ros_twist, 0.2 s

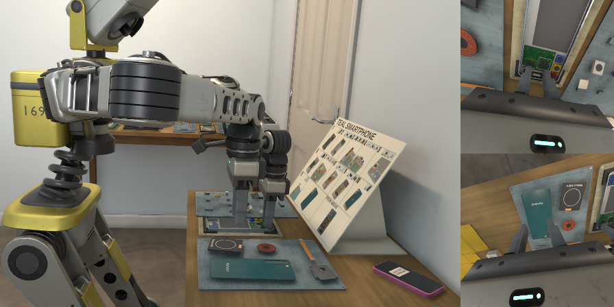R 374 -217 126, 0 0 -100, -6 100 0, 40. L 469 16 22, -3 0 -100, -5 100 0, 23. Base. Camera 308 -992 423, 5 97 -22, 100 -4 5

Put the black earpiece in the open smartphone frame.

right_twist: {linear: {x: 0.000, y: 0.000, z: 0.000}, angular: {x: 0.00, y: 0.00, z: 0.00}}
right_gripper: {position: 0.040}
left_twist: {linear: {x: -0.002, y: 0.000, z: 0.028}, angular: {x: -0.01, y: -0.12, z: 0.00}}
left_gripper: {position: 0.023}
cmd_vel: {linear: {x: 0.000, y: 0.000}, angular: {z: 0.00}}
